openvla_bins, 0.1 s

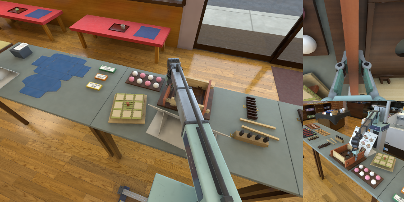R 139 -100 1119, 0 61 79, 94 27 -21, 16. Base. Camera 886, 0 -61 -79

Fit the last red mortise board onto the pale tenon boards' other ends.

132 129 127 128 128 128 0 128 128 128
